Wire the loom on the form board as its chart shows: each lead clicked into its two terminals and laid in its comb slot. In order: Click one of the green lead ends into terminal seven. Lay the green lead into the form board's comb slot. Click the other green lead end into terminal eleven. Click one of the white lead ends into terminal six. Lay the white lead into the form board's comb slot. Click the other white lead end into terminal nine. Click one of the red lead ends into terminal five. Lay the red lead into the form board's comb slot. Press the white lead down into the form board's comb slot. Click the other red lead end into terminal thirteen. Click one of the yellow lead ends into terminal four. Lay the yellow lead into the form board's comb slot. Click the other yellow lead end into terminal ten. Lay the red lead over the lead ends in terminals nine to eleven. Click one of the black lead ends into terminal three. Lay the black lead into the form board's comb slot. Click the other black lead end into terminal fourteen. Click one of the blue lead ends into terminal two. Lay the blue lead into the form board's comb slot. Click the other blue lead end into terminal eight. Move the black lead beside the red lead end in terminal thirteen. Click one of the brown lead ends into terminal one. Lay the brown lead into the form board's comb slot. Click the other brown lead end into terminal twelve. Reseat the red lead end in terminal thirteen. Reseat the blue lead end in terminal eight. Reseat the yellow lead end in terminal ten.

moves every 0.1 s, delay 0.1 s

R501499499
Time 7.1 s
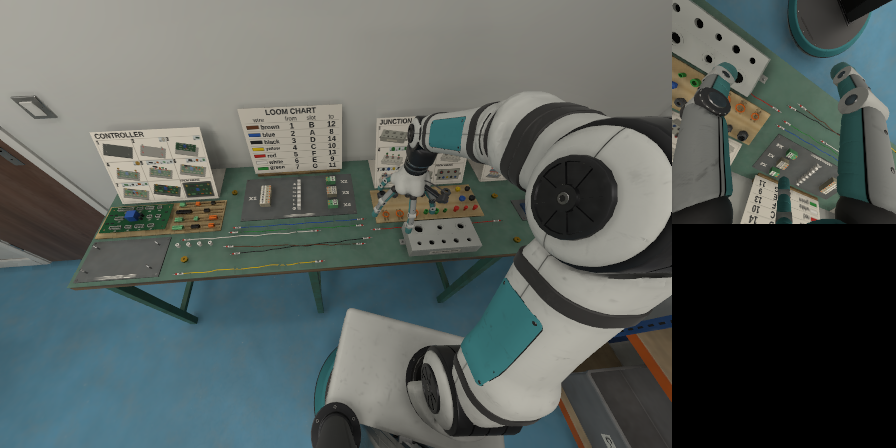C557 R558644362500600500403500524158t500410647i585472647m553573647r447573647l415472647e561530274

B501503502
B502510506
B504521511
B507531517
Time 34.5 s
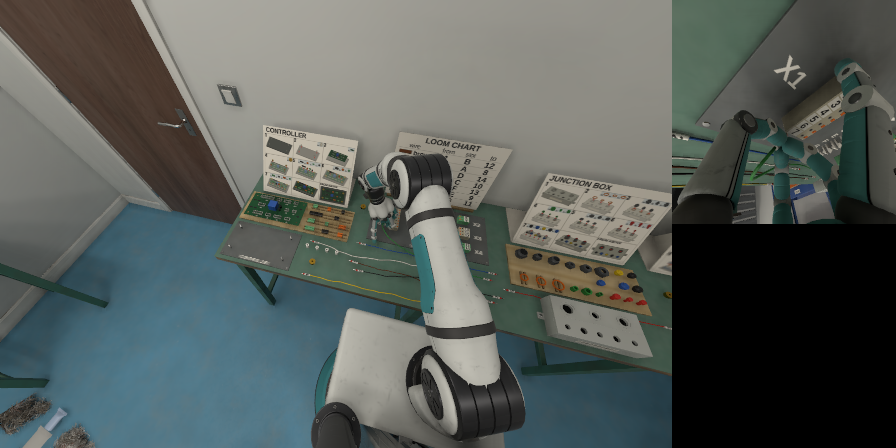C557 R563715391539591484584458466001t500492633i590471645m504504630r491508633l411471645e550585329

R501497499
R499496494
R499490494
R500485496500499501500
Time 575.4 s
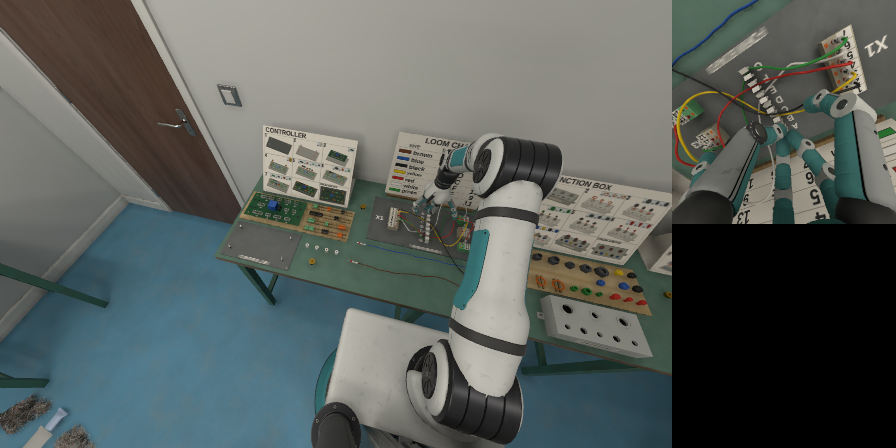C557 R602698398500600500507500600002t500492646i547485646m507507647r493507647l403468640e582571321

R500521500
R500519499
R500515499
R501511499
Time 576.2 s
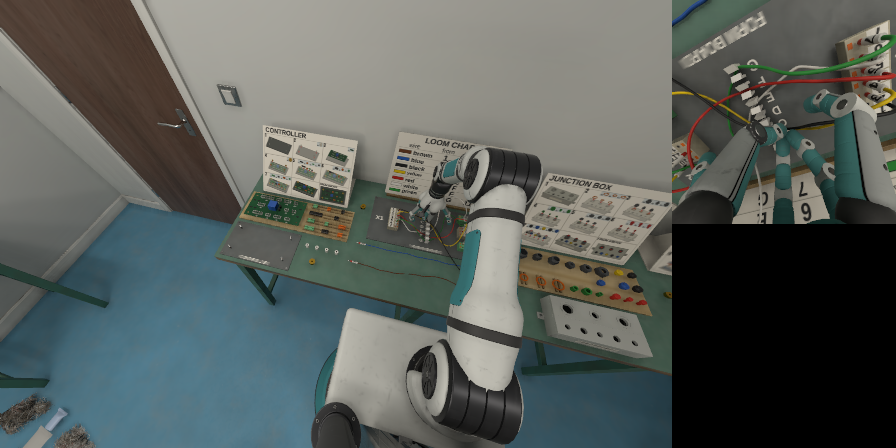C557 R602711398500600500503500600002t500492646i547485646m507507647r493507647l403468640e583579325

hold
hold
hold
R500500497500501500500
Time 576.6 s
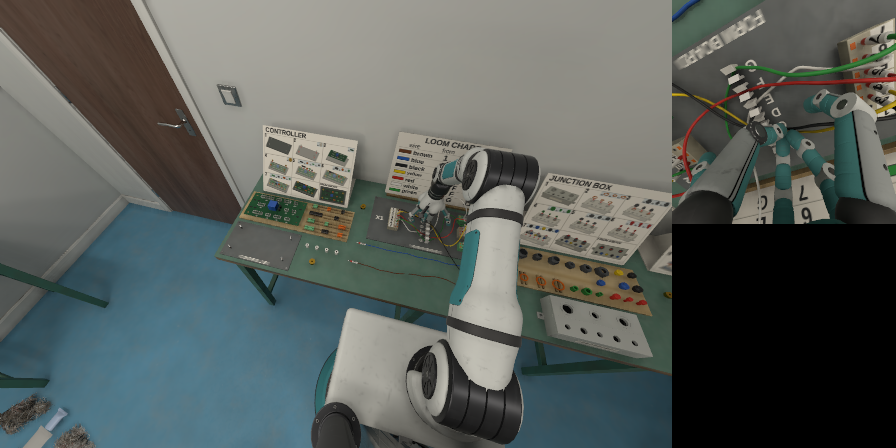C557 R602712398500600500503500600002t500492646i547485646m507507647r493507647l403468640e583580325

R500501494500502500500
R499500493500503500500
R499499493500503500500
R499499493501503500500
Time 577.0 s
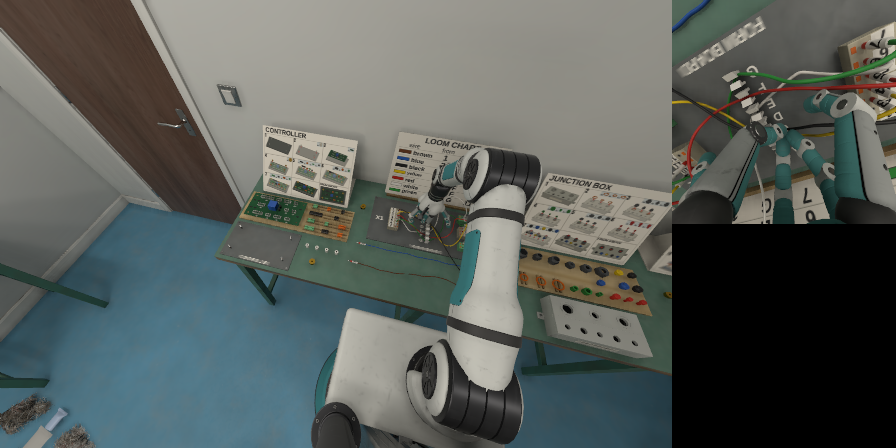C557 R601712396500600500508500600002t500492646i547485646m507507647r493507647l403468640e583578325

R499500493501503501500
R500499496500502501500
R500499498
hold
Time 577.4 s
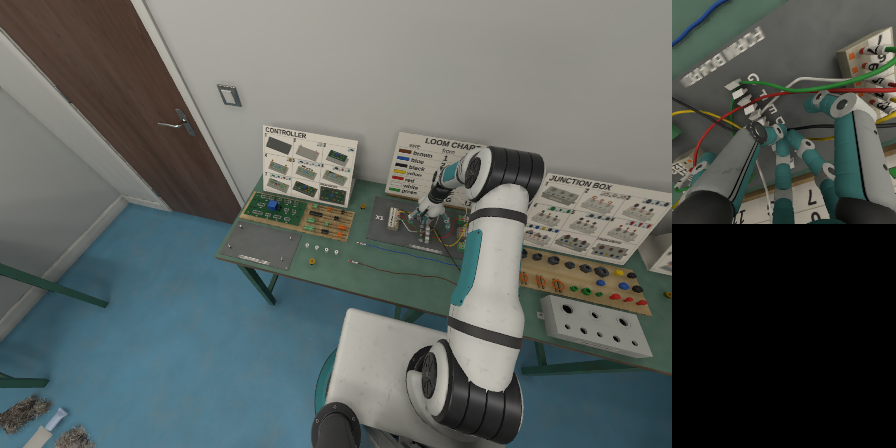C557 R601712395499600500510500599002t500492646i547485646m507507647r493507647l403468640e583577324

hold
R501503498
R501506498500501500500
R501507498
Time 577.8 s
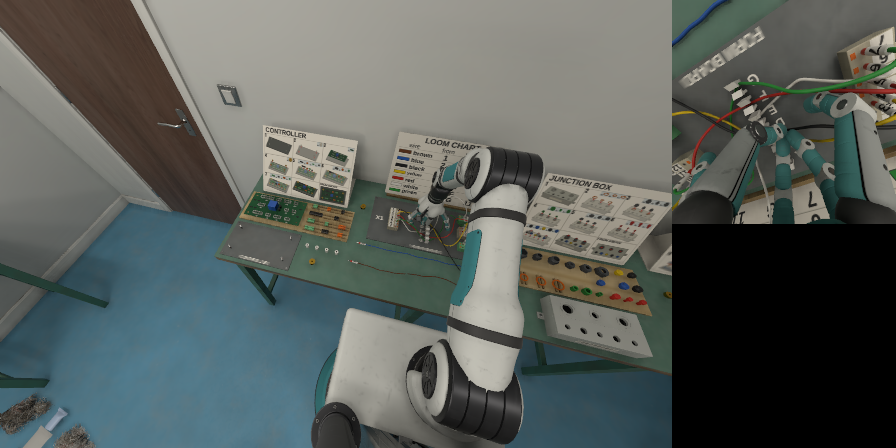C557 R601714394500600500511500599002t500492646i547485646m507507647r493507647l403468640e583578325

R500507499500501500500
R500507499500501500500
R500506499
R500505499501501500500
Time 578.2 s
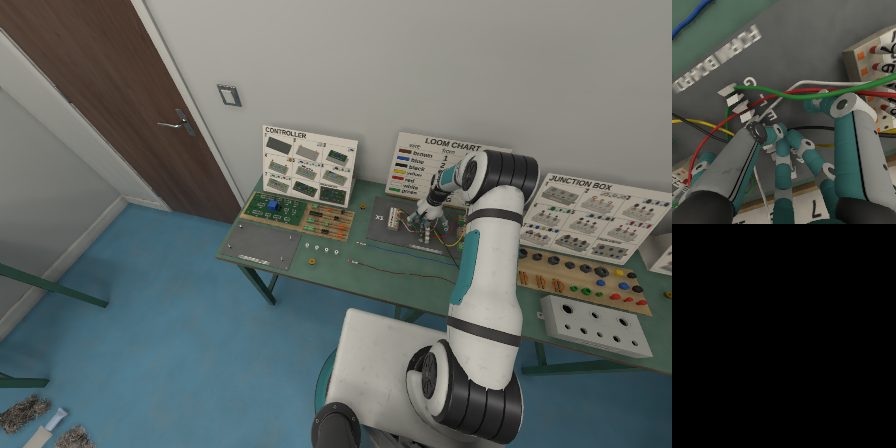C557 R601717394500600500512500599002t500492646i547485646m507507647r493507647l403468640e583581326

R500505499
R500506499500501500500
R500505499
R500503498
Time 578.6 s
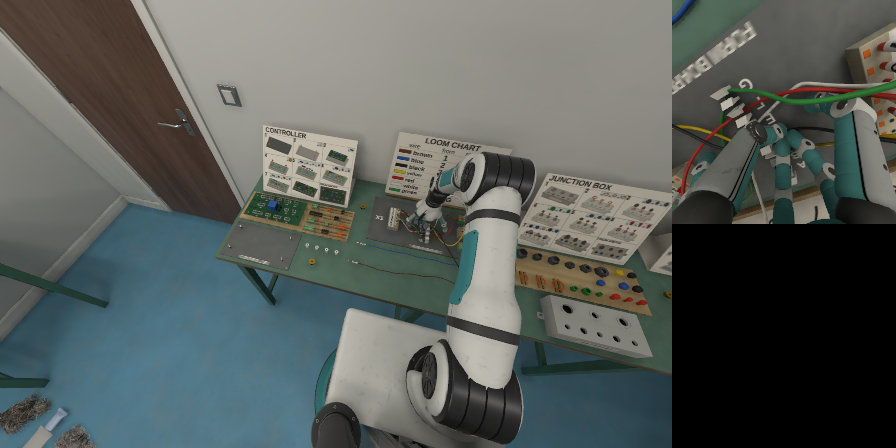C557 R601720395500600500513500599001t500492646i547485646m506506647r494507647l403468640e583582326

hold
hold
hold
hold
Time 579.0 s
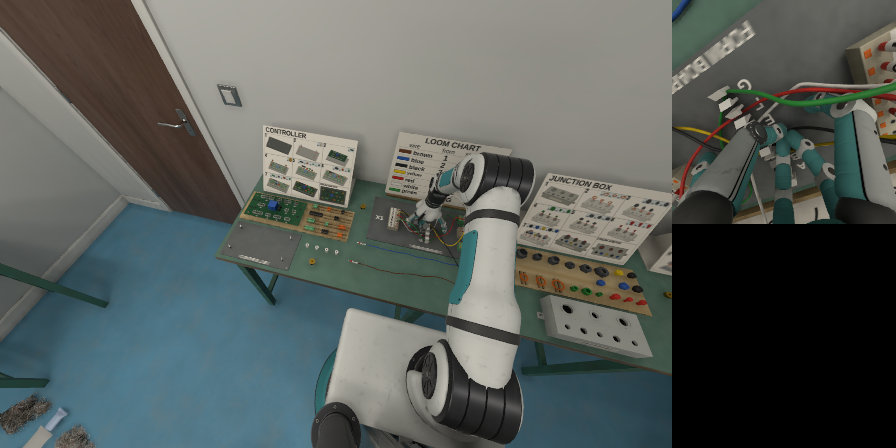C557 R601720395500600500513500599001t500492647i547485646m506506647r494507647l403468640e583582327

hold
R497501499
R494501500
R492500500
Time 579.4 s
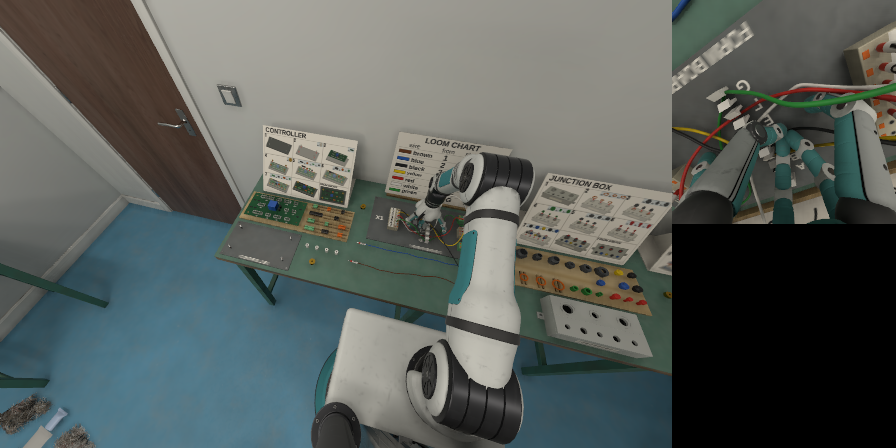C557 R600720395500600500513500599001t500492647i547485646m505506646r493506647l403468640e583583327

R491500500
R491500501
R491500501r503500499
R494500500r505501499
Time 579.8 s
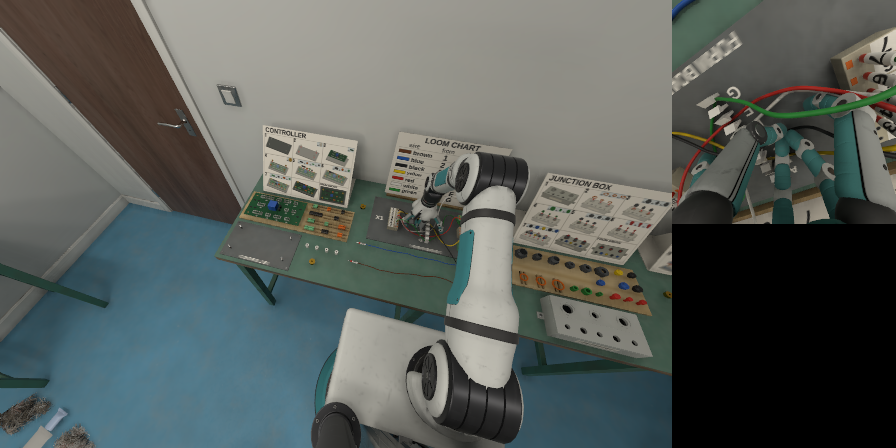C557 R596720396500600500513500599001t500492647i546485647m506506647r493506647l403468640e581583327

Rr506501499
Rr507500499
Rr504500499
Rr502500500
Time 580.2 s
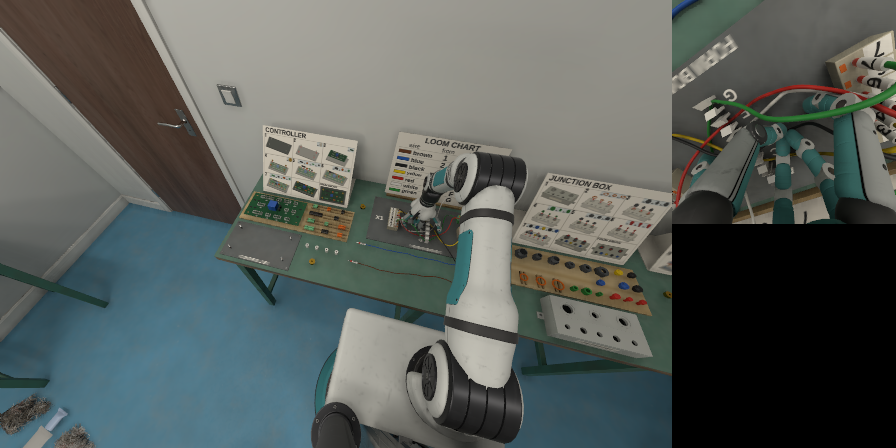C557 R596720396500600500513500599001t500492647i546485647m507506647r494506647l403468640e580583327

hold
hold
hold
hold
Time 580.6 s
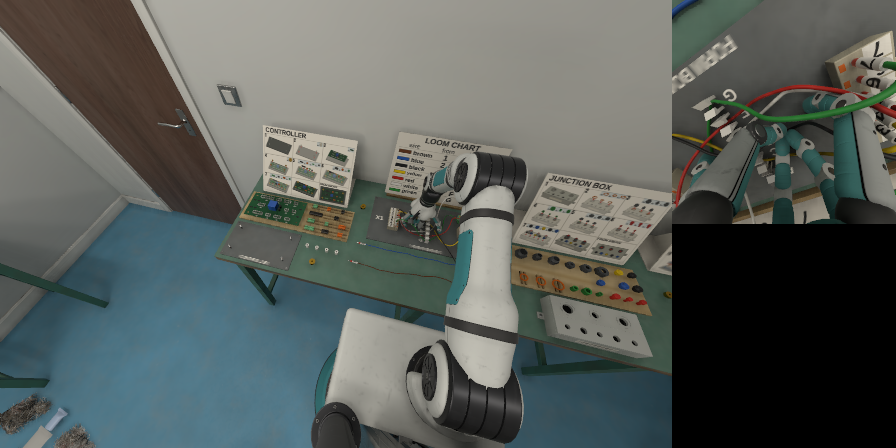C557 R596720396500600500513500599001t500492647i546485647m507506647r493506647l403468640e580583327

hold
R500496498500501500500
R501492498
R502488499500501500500r502500499
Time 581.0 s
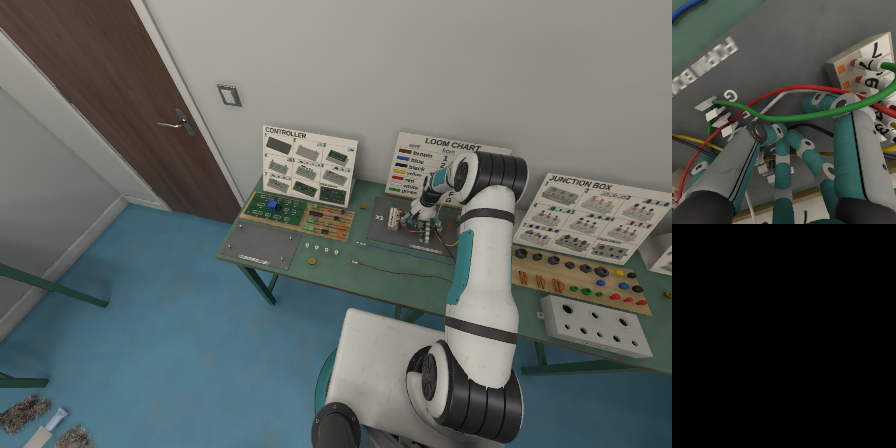C557 R596718395500600500514500599002t500492647i546485647m507506647r493506648l403468640e580581327

R502486499500501500500
R503481499500502500500
R505476498
R505474497500502500500
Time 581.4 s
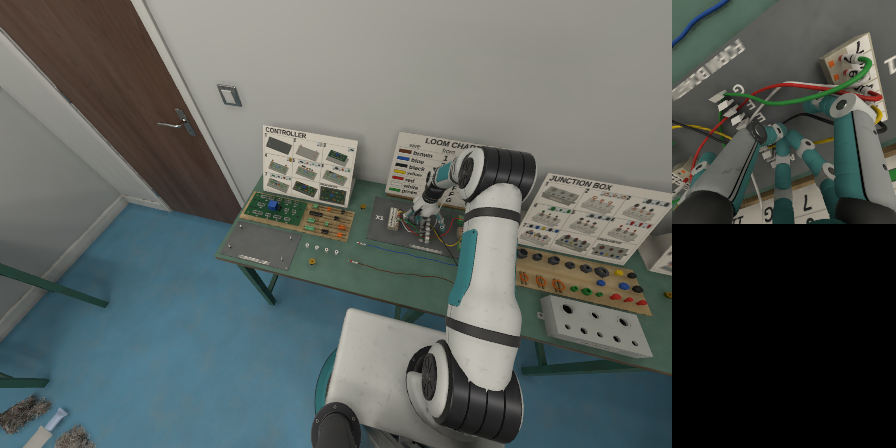C557 R597711395500600500516500599002t500492647i546485647m507506647r493507647l403468640e581576324

R506473498500502500500
R506472498500502500500
R507472497500504500500
R508476497500512500500
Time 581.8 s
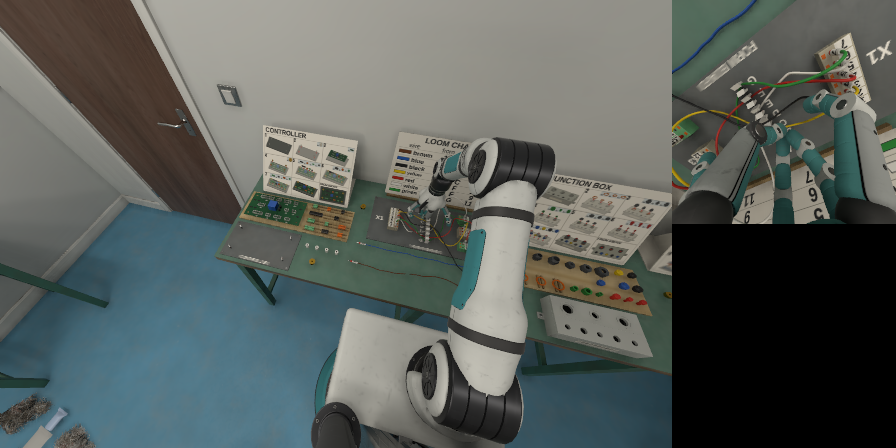C557 R599699395500600501520499598002t500492647i546485646m507506647r493507647l403468640e581569320

R509482496500522500500
R510489495499533500500
R512494494500540500500
R512496494500543500500
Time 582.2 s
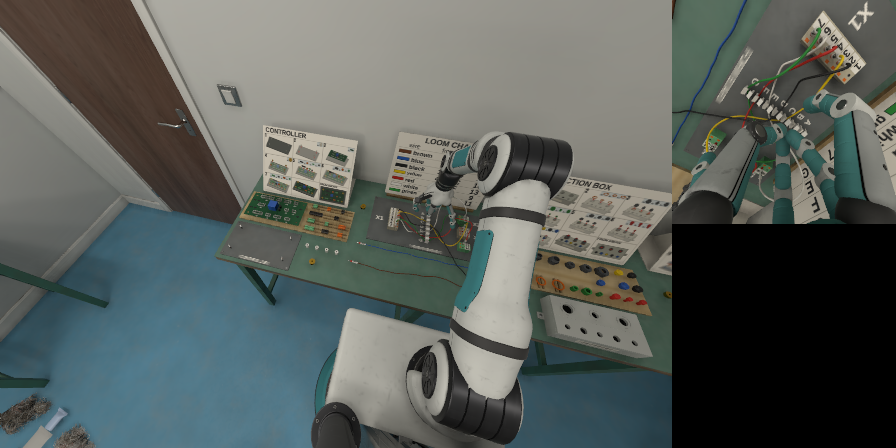C557 R604694393500600500561500579002t500492647i546485646m507506647r493507647l403468640e582566318

R511497494500541501500
R507498497500526501500
R503499498500509500500
hold
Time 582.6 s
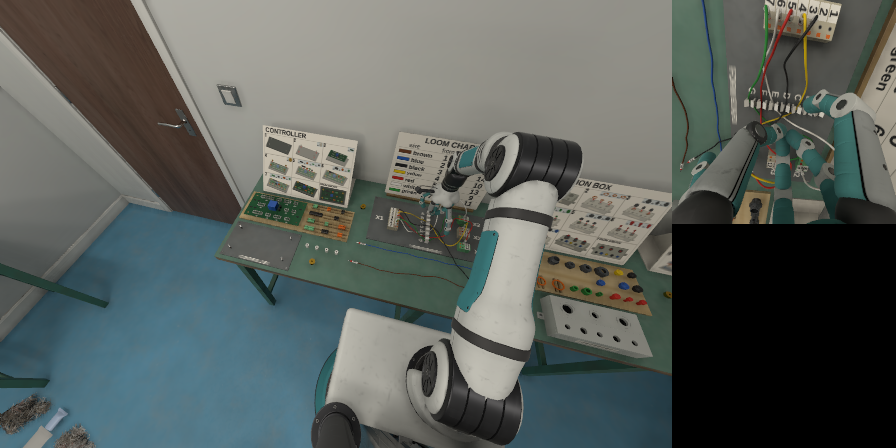C557 R606694392500600500587500550002t500492647i546485646m507506647r493507647l403468640e584565317

hold
R508508496500484500500
R515518494500470500500
R516523494500470500500
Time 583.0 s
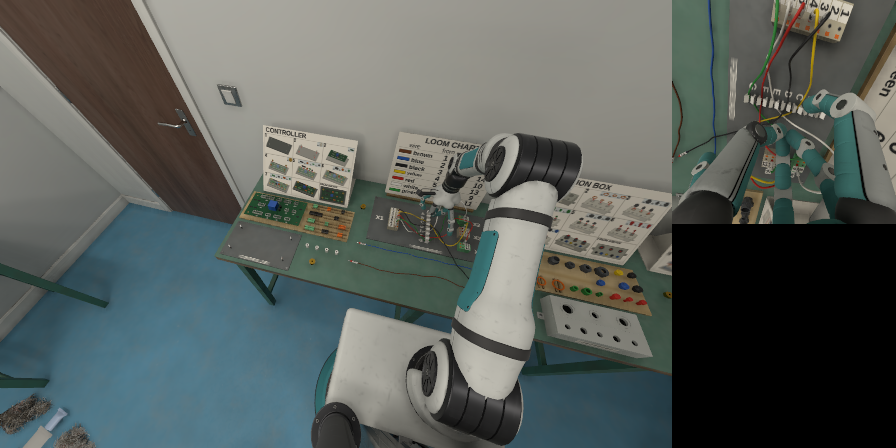C557 R610699391500600500570500572002t500492647i547485646m507506647r493507647l403468640e586568318

R512524495501477500500
R507524496501487499500
R503523497
R501521498
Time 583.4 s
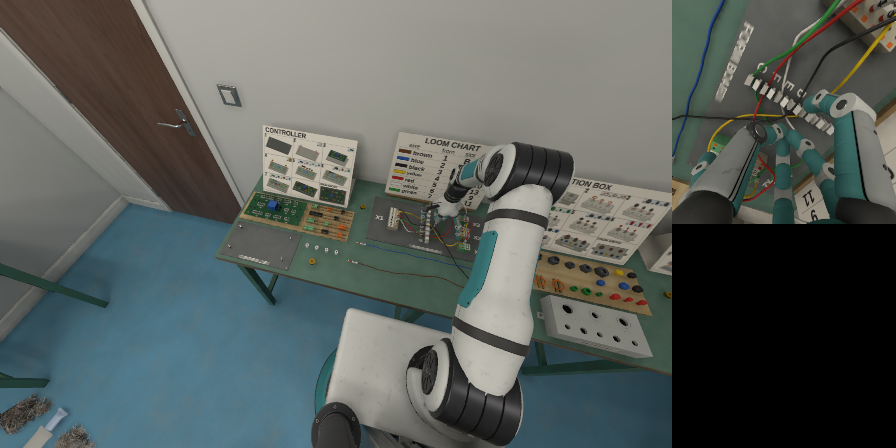C557 R613709390500600500557499582002t500492647i547485646m507506647r493507647l403468640e588574321

R501519499
R501514499
R500509499
R500506500
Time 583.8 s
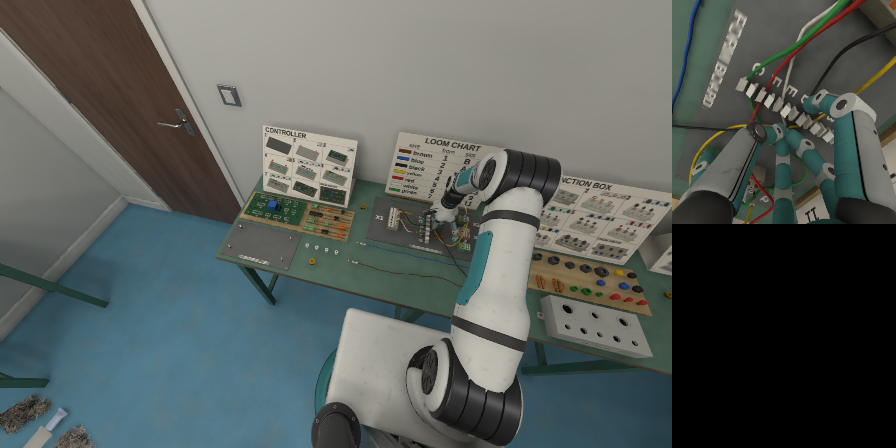C557 R613715390501600500557499582002t500492647i547485646m507506647r493507647l403468640e589578323

R500505500
R501505500
R501505500
R500504500
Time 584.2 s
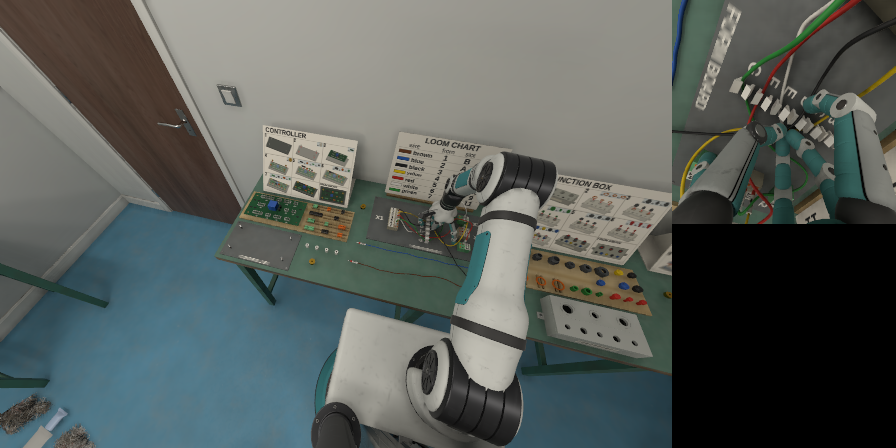C557 R613718390501600500557499582002t500492646i546485646m507506647r493507647l403468640e589581324

R500503500
hold
hold
hold
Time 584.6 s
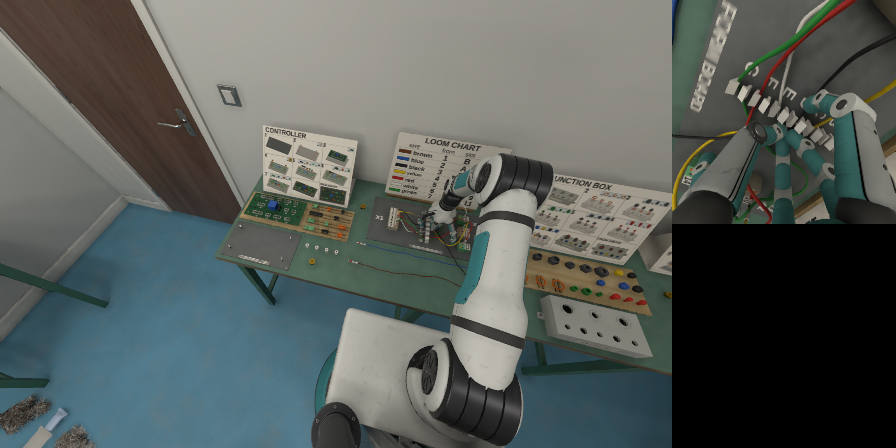C557 R613719391501600500557499582002t500492646i546485646m507506647r493507647l403468640e590581324

R500500499
hold
hold
hold
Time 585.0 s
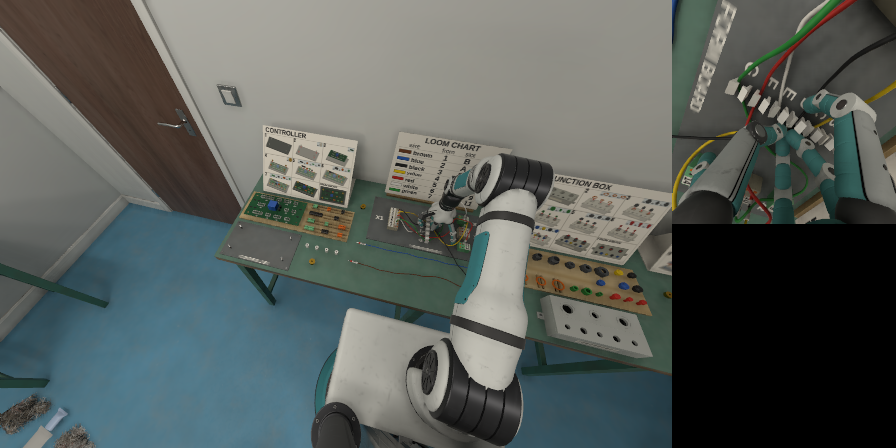C557 R613719391501600500557499582002t500492646i546485646m507506647r493507647l403468640e589582324

hold
hold
R501501499
R501502499
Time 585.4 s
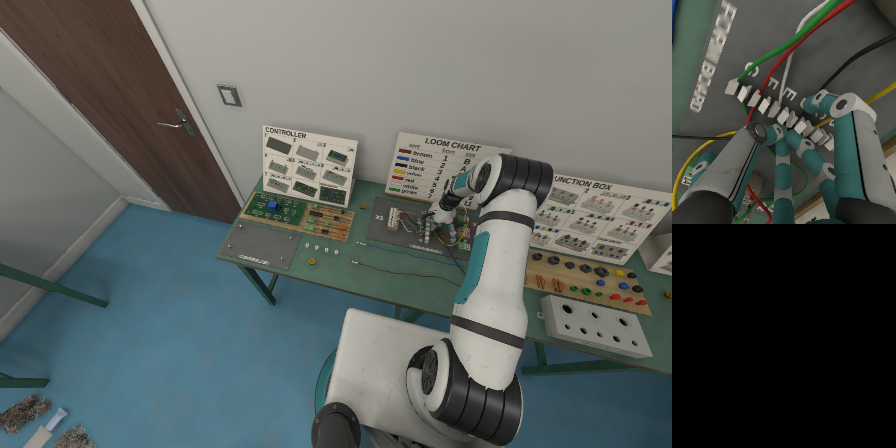C557 R613719391501600500557499582002t500492646i546485646m507506647r493507647l403468640e590582324

R501502499
R502501498
R502501496
R502501496
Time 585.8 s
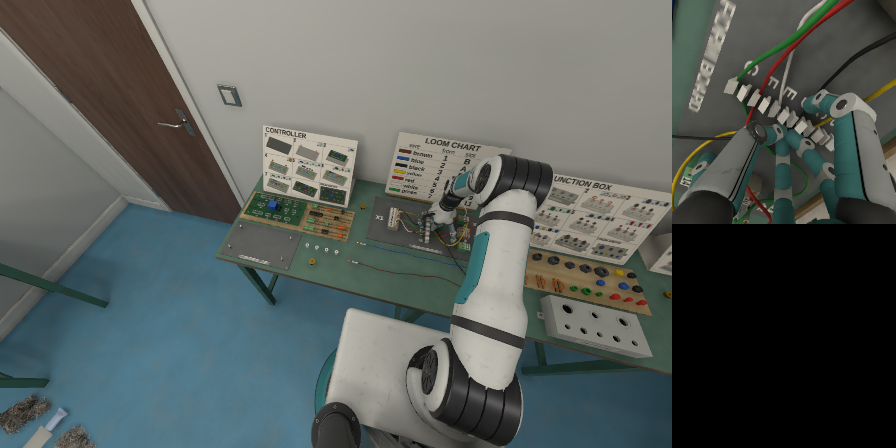C557 R614719390501600501557499582001t500492646i546485646m507506647r493506647l403468640e590582324

R501501496
hold
hold
hold
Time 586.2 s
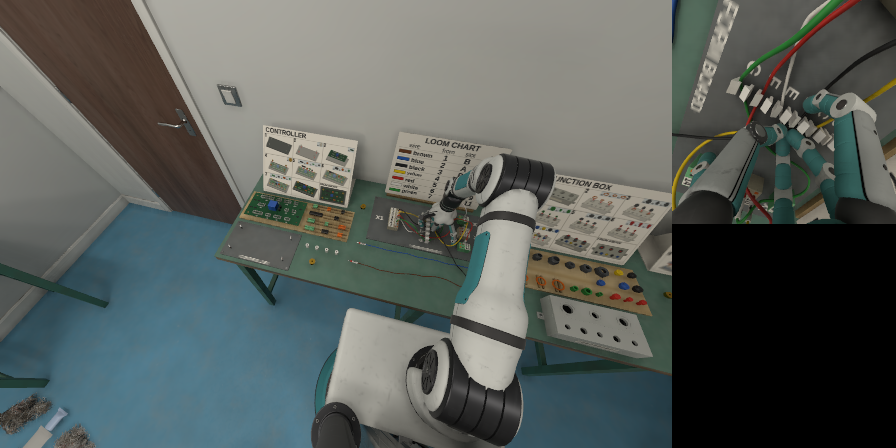C557 R614719390501600501557499582002t500492646i546485646m507506647r494507647l403468640e590581324

R501497498
R501494498
R501492498
R500490499
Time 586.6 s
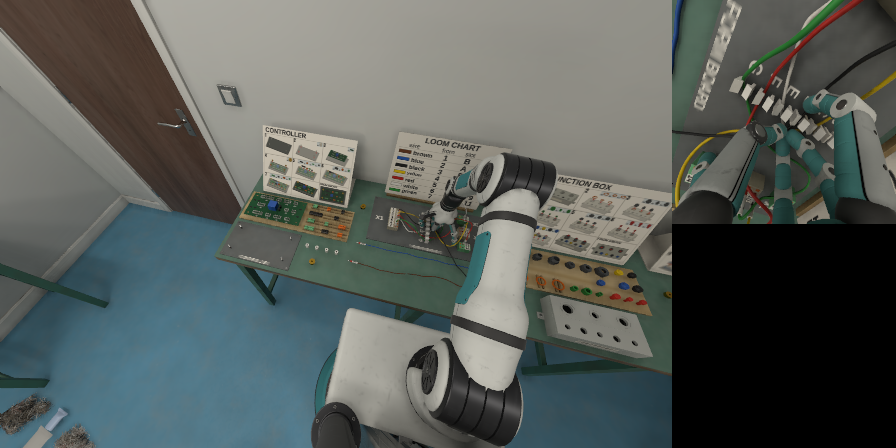C557 R614717390501600501557499582002t500492646i546485646m507507647r493507647l403468640e590580323

R500485499
R500481499
R500475499
R501471499
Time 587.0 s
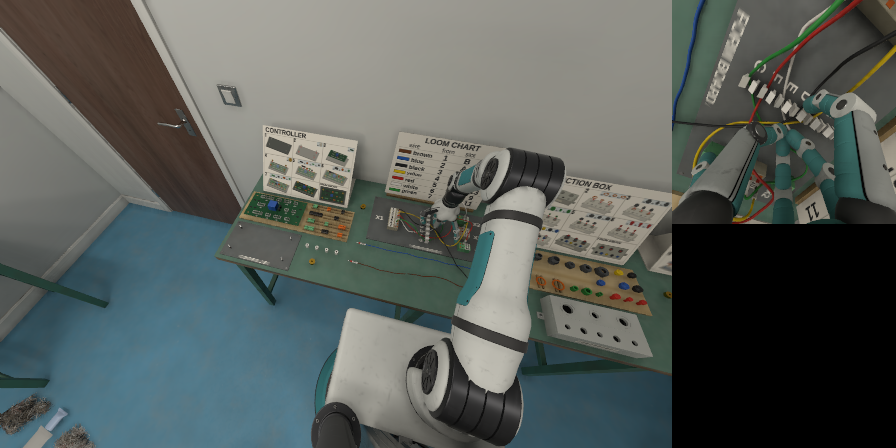C557 R614710390501600501557499582002t500492646i546485646m507507647r493507647l403468640e589575321

R500470498
R500470498499501501500
R500472497500507501500
R499476495500516500500
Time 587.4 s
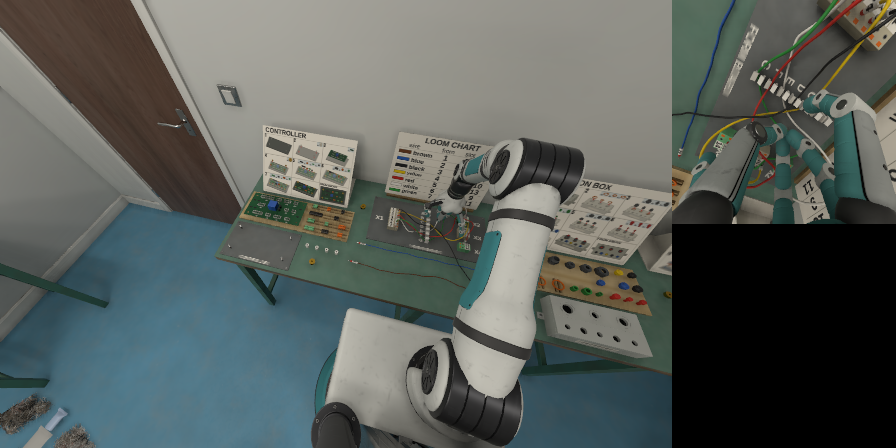C557 R614696389500600501563499577002t500492646i546485646m507507647r493507647l403469641e588567317

R498480493500527500500
R497484492500533500500
R498491493499523500500
R500496497499509500500
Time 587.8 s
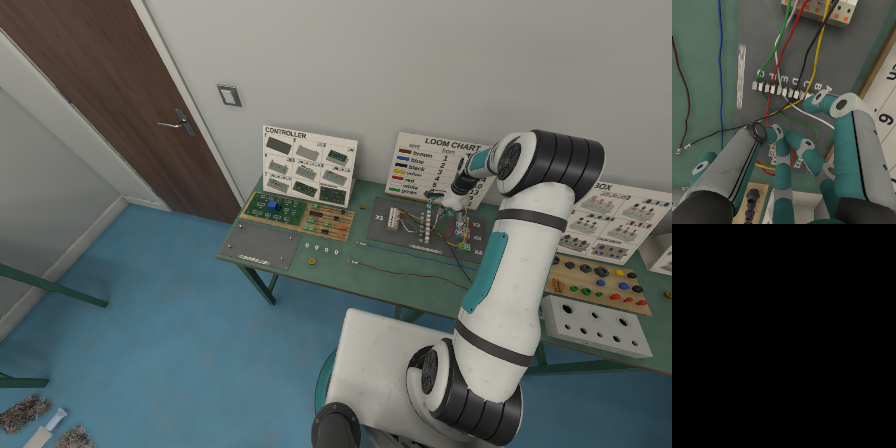C557 R613691387501600501586499551002t500492646i546485646m507507647r493507647l403468641e586562314

hold
hold
hold
hold
R501499496501503500500t500501500i505498501m497499498r503499498l495498497
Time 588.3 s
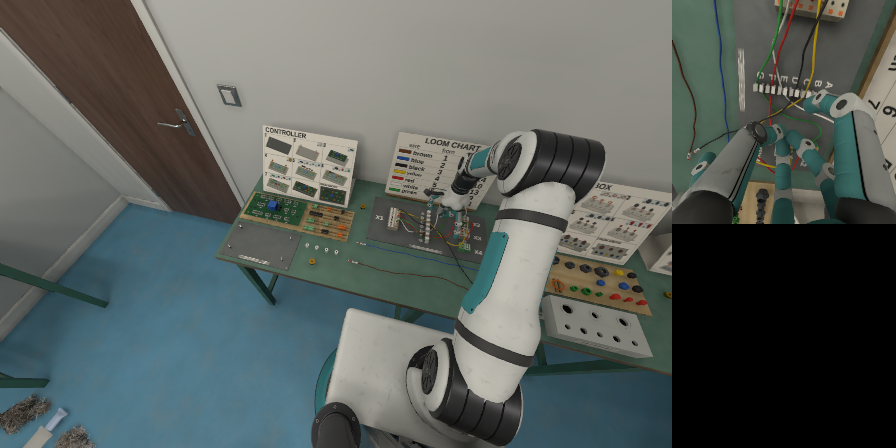C557 R613691387500600500587500550002t500492646i546485646m507507647r493507647l403468640e586562314

R506498485501518500500t500504489i558481489m496497488r504497488l485495490
R511497473500535501500t500500486i564479484m499501488r501501488
R514497467500543501500t500495490i547485483m501504489r499504489l491497492
R514498466500544500500t500492494i517495489m504509497r496508497
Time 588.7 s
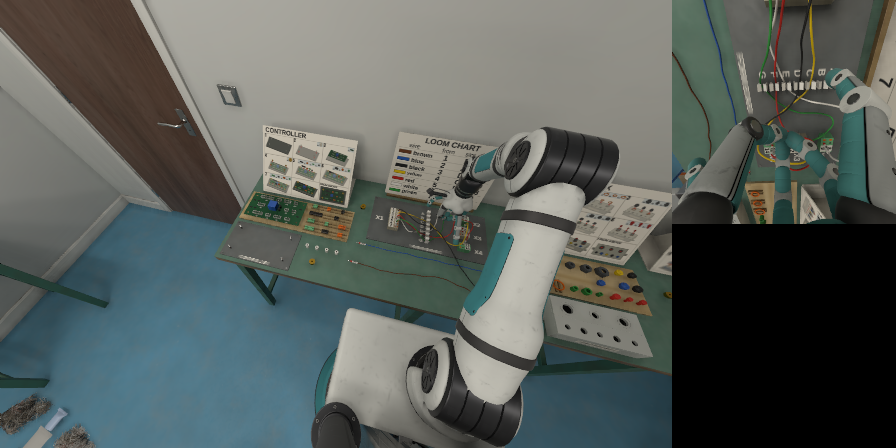C557 R616690379500600500599500517001t500493636i602467638m507506637r494506638l390464632e588557309

R513498466500544500500t500491498i505499495m503508497r497507496l496499497
R513498467500544500500i503499498m502505498r498505498l496499496
R514500467500544500500t500497500r499502498l497499497
R514502466499544500500i504499496
